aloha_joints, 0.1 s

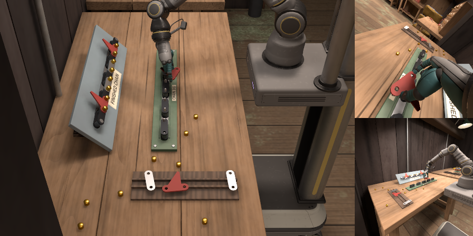R joints 12 37 14 92 34 64 -101, 462 103 85, -20 2 -98, 7 100 1, 35, tips 13 6 104, 12 70 105, 6 37 53. Torso joints 580. Base. Camera 448 1321 984, 0 -74 -67, -100 0 0
[0.202, 0.646, 0.238, 1.610, 0.587, 1.125, -1.757, 0.43, 0.013, 0.006, 0.104, 0.012, 0.070, 0.105, 0.006, 0.037, 0.053, 0.580, 0.000, 0.000, 0.000]

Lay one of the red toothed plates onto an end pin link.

[0.274, 0.775, 0.203, 1.383, 0.457, 1.357, -1.897, 0.25, 0.014, 0.021, 0.103, 0.014, 0.056, 0.104, 0.006, 0.038, 0.052, 0.580, 0.000, 0.000, 0.000]
